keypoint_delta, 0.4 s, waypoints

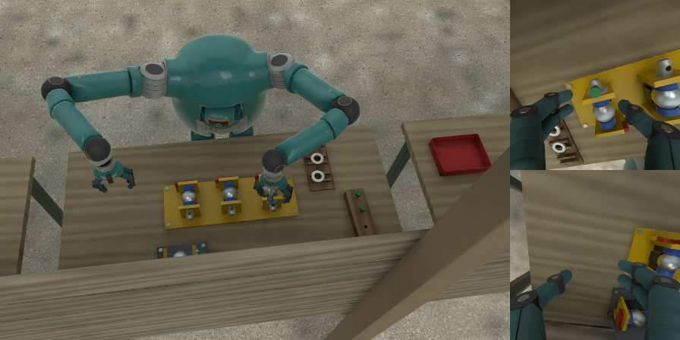R -433 1354 694, -1 100 1, 95 0 30, 66, tips 0 -42 146, 12 41 147, -12 41 147. L 96 1404 689, 6 100 -1, -97 6 22, 65, tips 0 42 145, 12 -39 147, -12 -40 147. Base. Camera 1558, 2 87 49, 100 -2 0

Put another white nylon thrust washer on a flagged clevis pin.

R500500500504499502496499499t500500500i500501500m500501500 L500500500504499499496500501t500500500i500500500m500500500 B500492500
